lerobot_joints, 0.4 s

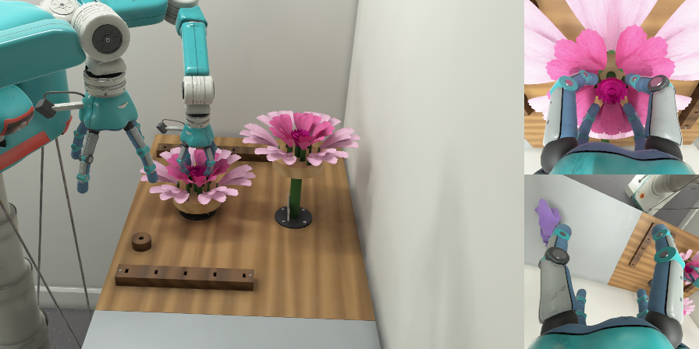R joints 105 44 -77 74 -71 99 143, 512 -152 447, 0 0 -100, 0 100 0, 126, tips 0 -73 123, 72 0 123, 0 72 123, -72 0 123. L joints 65 79 -89 118 80 -64 35, 356 359 134, -4 1 -100, -94 34 4, 56, tips 0 33 123, 33 0 123, 0 -36 123, -35 0 123. Torso joints 551. Base. Camera 1065 -817 946, -35 78 -52, 90 43 4
{"right_j1.pos": 105.2, "right_j2.pos": 44.3, "right_j3.pos": -76.6, "right_j4.pos": 73.9, "right_j5.pos": -70.9, "right_j6.pos": 99.4, "right_j7.pos": 143.3, "right_grip.pos": 100, "right_thumb_x.pos": 0.0, "right_thumb_y.pos": -72.7, "right_thumb_z.pos": 123.2, "right_index_x.pos": 72.4, "right_index_y.pos": 0.0, "right_index_z.pos": 123.3, "right_middle_x.pos": 0.0, "right_middle_y.pos": 72.5, "right_middle_z.pos": 123.2, "right_ring_x.pos": -72.4, "right_ring_y.pos": 0.0, "right_ring_z.pos": 123.3, "left_j1.pos": 65.0, "left_j2.pos": 78.9, "left_j3.pos": -89.4, "left_j4.pos": 118.5, "left_j5.pos": 80.2, "left_j6.pos": -63.9, "left_j7.pos": 35.2, "left_grip.pos": 44, "left_thumb_x.pos": 0.0, "left_thumb_y.pos": 33.4, "left_thumb_z.pos": 123.1, "left_index_x.pos": 33.4, "left_index_y.pos": 0.0, "left_index_z.pos": 123.2, "left_middle_x.pos": 0.0, "left_middle_y.pos": -35.8, "left_middle_z.pos": 123.0, "left_ring_x.pos": -34.7, "left_ring_y.pos": 0.0, "left_ring_z.pos": 122.8, "t1.pos": 550.8, "forward.pos": 0.0, "left.pos": 0.0, "turn_left.pos": 0.0}

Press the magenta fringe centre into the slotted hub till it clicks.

{"right_j1.pos": 105.2, "right_j2.pos": 44.3, "right_j3.pos": -76.6, "right_j4.pos": 73.9, "right_j5.pos": -70.9, "right_j6.pos": 99.4, "right_j7.pos": 143.2, "right_grip.pos": 100, "right_thumb_x.pos": 0.0, "right_thumb_y.pos": -72.5, "right_thumb_z.pos": 123.2, "right_index_x.pos": 72.3, "right_index_y.pos": 0.0, "right_index_z.pos": 123.3, "right_middle_x.pos": 0.0, "right_middle_y.pos": 72.3, "right_middle_z.pos": 123.3, "right_ring_x.pos": -72.3, "right_ring_y.pos": 0.0, "right_ring_z.pos": 123.3, "left_j1.pos": 65.7, "left_j2.pos": 79.6, "left_j3.pos": -88.8, "left_j4.pos": 119.1, "left_j5.pos": 81.2, "left_j6.pos": -64.9, "left_j7.pos": 34.8, "left_grip.pos": 44, "left_thumb_x.pos": 0.0, "left_thumb_y.pos": 34.4, "left_thumb_z.pos": 123.1, "left_index_x.pos": 34.1, "left_index_y.pos": 0.0, "left_index_z.pos": 123.2, "left_middle_x.pos": 0.0, "left_middle_y.pos": -34.3, "left_middle_z.pos": 123.1, "left_ring_x.pos": -34.5, "left_ring_y.pos": 0.0, "left_ring_z.pos": 122.8, "t1.pos": 550.8, "forward.pos": -0.1, "left.pos": 0.0, "turn_left.pos": 0.0}
